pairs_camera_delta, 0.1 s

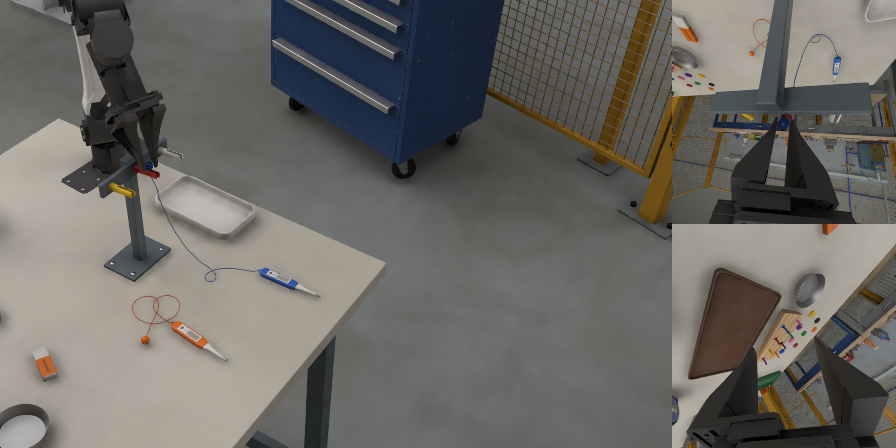R -589 192 1165, 50 84 23, 87 -50 -5, 75. L -297 -97 1359, 38 92 7, 83 -37 42, 17. Camera 1062, 5 -76 -65

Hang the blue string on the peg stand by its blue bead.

L: position x=+0 y=+0 z=+0 rotation rx=+0.1 ry=+0.1 rz=+0.1 grip=+36
